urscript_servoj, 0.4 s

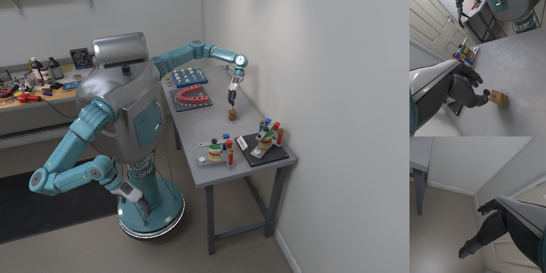R joints -27 47 44 144 58 -86 19, 318 -395 112, -9 0 -100, 100 0 -9, 96, tips 15 -12 123, 21 106 124, 4 106 125. L joints 104 76 -102 83 129 -79 -87, 444 420 143, 0 0 -100, -4 100 0, 32, tips 15 -23 124, 24 -70 125, 6 -71 125. Torso joints 270. Base. Camera 828 -822 963, -32 69 -65, 92 39 -4
servoj([-0.4627, 0.8289, 0.7627, 2.5093, 1.0079, -1.4993, 0.3255]) # right
rq_move(0) # right
set_thumb([0.015, -0.012, 0.123]) # right
set_index([0.021, 0.106, 0.124]) # right
set_middle([0.004, 0.106, 0.125]) # right
servoj([1.8156, 1.3293, -1.7808, 1.4428, 2.2574, -1.3793, -1.5244]) # left
rq_move(170) # left
set_thumb([0.015, -0.023, 0.124]) # left
set_index([0.024, -0.070, 0.125]) # left
set_middle([0.006, -0.071, 0.125]) # left
set_torso([0.270])
set_base([0.000, 0.000, 0.0000])

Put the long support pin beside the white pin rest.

servoj([1.7613, 1.3202, -1.7880, 1.4307, 2.2628, -1.3335, -1.5643]) # left
rq_move(212) # left
set_thumb([0.015, -0.031, 0.124]) # left
set_index([0.024, -0.061, 0.125]) # left
set_middle([0.006, -0.062, 0.125]) # left
set_base([0.000, 0.000, -0.0001])
